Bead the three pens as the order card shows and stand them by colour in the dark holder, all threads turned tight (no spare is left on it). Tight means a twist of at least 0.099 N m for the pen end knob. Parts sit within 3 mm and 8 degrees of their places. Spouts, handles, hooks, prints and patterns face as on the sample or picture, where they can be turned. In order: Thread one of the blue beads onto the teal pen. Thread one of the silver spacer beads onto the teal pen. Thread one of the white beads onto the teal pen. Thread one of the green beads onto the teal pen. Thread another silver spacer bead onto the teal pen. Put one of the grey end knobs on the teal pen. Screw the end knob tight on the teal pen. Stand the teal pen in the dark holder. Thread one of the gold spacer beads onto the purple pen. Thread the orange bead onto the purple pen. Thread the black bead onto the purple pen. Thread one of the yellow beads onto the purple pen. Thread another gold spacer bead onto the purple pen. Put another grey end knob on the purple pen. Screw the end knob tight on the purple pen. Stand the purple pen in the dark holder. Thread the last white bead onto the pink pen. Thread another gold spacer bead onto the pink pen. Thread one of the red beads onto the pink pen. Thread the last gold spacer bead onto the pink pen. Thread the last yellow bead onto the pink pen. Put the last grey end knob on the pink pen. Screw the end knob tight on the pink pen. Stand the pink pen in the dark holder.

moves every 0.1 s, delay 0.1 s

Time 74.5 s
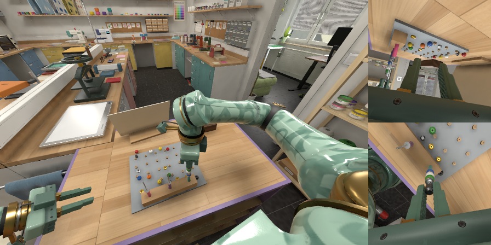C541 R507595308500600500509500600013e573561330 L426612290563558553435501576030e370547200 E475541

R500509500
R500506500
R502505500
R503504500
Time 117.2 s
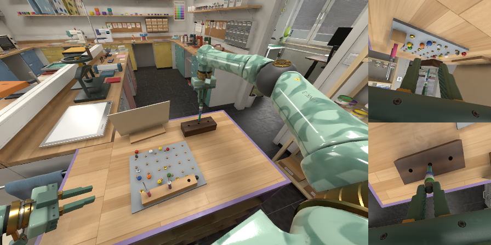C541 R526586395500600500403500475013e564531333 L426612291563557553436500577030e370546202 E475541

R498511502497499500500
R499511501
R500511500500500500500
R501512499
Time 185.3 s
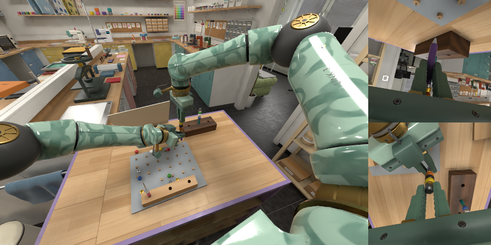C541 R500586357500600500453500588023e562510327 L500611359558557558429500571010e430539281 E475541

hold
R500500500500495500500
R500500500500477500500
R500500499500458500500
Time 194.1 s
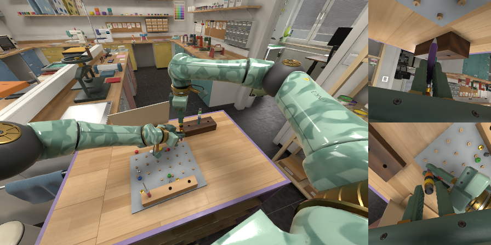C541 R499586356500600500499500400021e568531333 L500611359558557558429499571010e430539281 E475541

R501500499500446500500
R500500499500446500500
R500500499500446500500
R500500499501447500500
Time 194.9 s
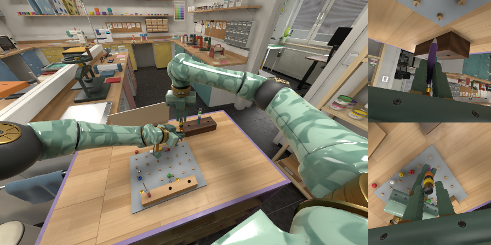C541 R499587357500600499600500503021e567543334 L500611359558557558429499571010e430539281 E475541

R501500499501446500500
R501500499500447500500
R500500499500447500500
R500500499500446500500
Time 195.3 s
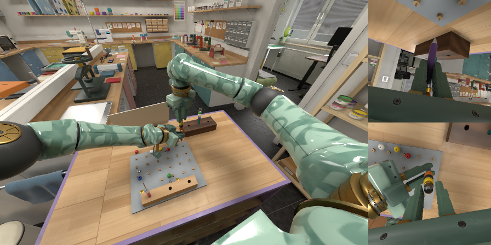C541 R500586356500600500568500573021e566549333 L500611359558557558429499571010e430539281 E475541

R500500499500449500500
R500500500500469500500
R500500500500489500500
hold
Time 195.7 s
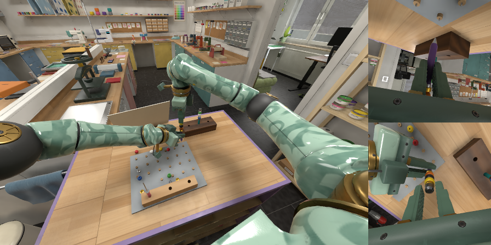C541 R499587357500600500516500599021e564554333 L501611359558557558429499571010e430539281 E475541

R500499499500501500479
hold
hold
hold
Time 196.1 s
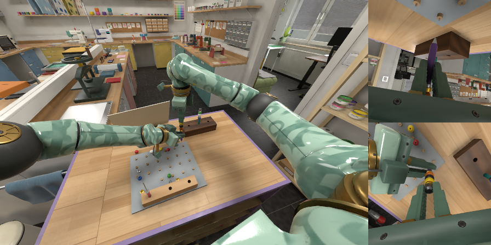C541 R499587356500600500516500599013e564554333 L501611359558557558429499571010e430539281 E475541

R500499500500504500500
R500499499500522500500
R500499499500542500500
R501499499500551500500
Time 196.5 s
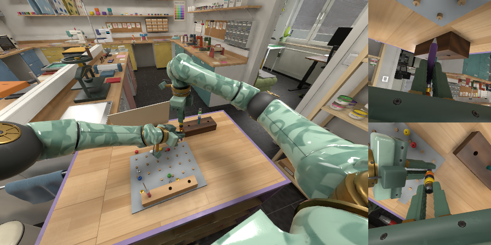C541 R499587356500600500538500593013e565553333 L500611359558557558429499571010e430539281 E475541

R501499500500553500500
R500499500500553499500
R500499500500554499500e502488501
R500498500501555500500
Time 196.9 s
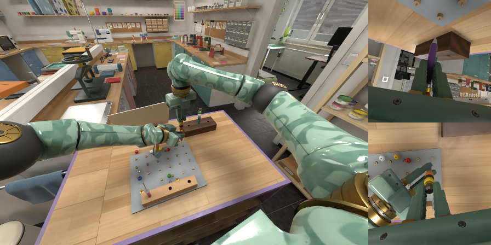C541 R499587356500600499593500538013e567546333 L501611359558558558429500571010e430539281 E475541

R501498500501554500500
R501498500500553499500
R501499500500554499500
R500499500500554499500
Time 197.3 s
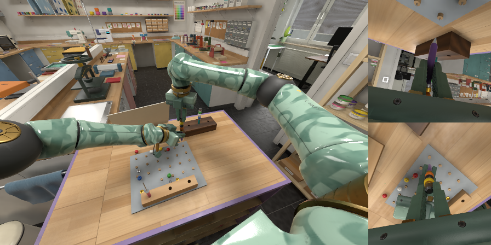C541 R499586356500600499592500460013e568540333 L501610359558558558430499571010e430538281 E475541

R500498500500554500500
R500498499500554500500
R500498499500554500500
R500499499500554500500
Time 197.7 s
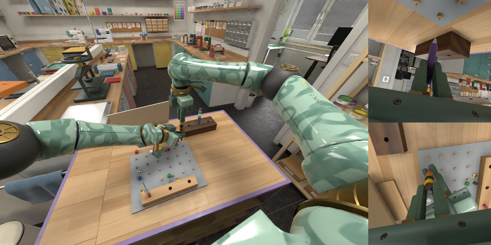C541 R499586356500600500534500406013e568534333 L501610359558557558430499571010e430538281 E475541

R500499499499554500500
R500498499499555500500
R500498499500555500500
R500498499500554500500
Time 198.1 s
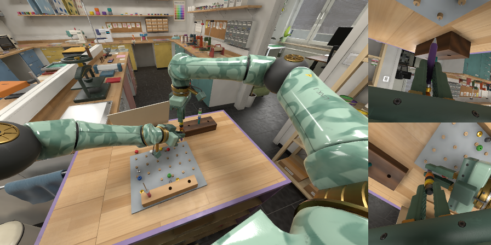C541 R500586356500600500456500410013e568528332 L501610359558557558430499571010e430539281 E475541

R500499499500554500500
R499499500500554500500
R500498500500554500500
R500498500500555500500
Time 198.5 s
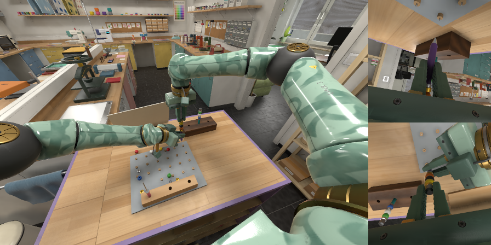C541 R499586356500600500405500469013e567522331 L501611359558557558430500571010e430539281 E475541

R500498499500555500500
R500499499500554500500
R500499499500554501500
R500498499500554500500e493480493
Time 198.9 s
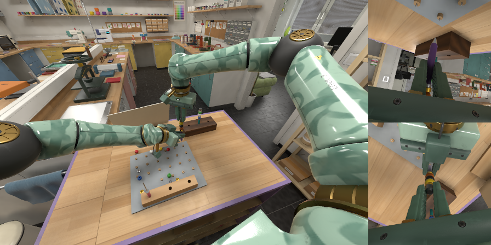C541 R500586356500600500412500548013e565516330 L501611359558557558430499571010e430538281 E475541

R500498500500551500500
R500498500500532500500
R500499499500512500500
hold
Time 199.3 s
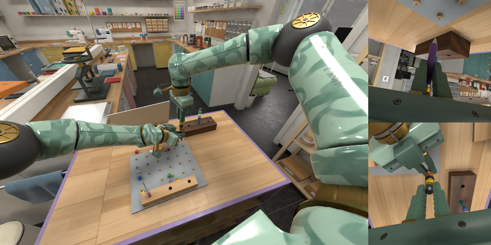C541 R500586356500600500453500588013e562510328 L501610359558557558430499571010e430538281 E475541

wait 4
R500498499
hold
hold
hold
L500500500500500500520
hold
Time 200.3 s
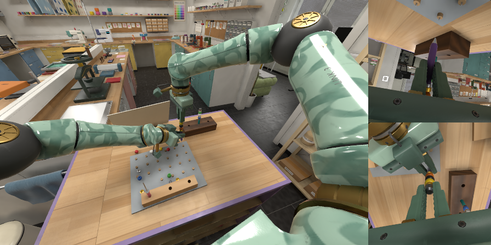C541 R500586356500600500453500588013e562509327 L501610359558557558429499571010e430538281 E475541

R500499499
hold
L497497496
L492491490
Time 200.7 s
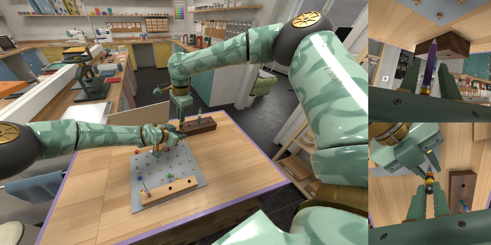C541 R499586356500600500453500588013e562509327 L501611359558557558429499571030e430539281 E475541

R501500502500497500500 L483485483
R503499507500493500500 L474480474
R505499515500487500500 L467482468e466471483
R508500523500480500500e505519507 L463491465500501500500
